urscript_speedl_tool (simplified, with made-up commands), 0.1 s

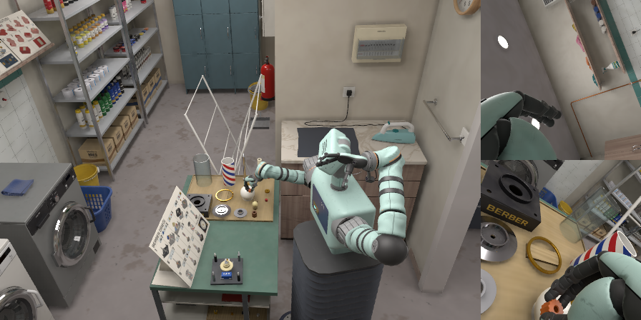R -21 1337 1630, -1 100 1, -73 -1 69, 11, tips 13 27 104, 21 49 105, 5 53 105. L 239 709 922, -71 21 -68, 68 44 -58, 81, tips 13 10 103, 18 -89 104, 3 -90 105. Base. Camera 2340, -3 57 82, 100 6 0

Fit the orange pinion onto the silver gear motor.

right: speedl(in_tool([0.215, -0.092, 0.018, 0.03, 0.00, -0.38]), a=5)
right: rq_move(253)
right: set_thumb([0.000, 0.000, 0.000])
right: set_index([0.000, 0.000, 0.000])
right: set_middle([0.000, 0.000, 0.000])
left: speedl(in_tool([0.000, 0.000, 0.000, 0.00, 0.00, 0.00]), a=5)
left: rq_move(0)
left: set_thumb([0.000, 0.000, 0.000])
left: set_index([0.000, 0.000, 0.000])
left: set_middle([0.000, 0.000, 0.000])
set_base([0.000, 0.000, 0.00])
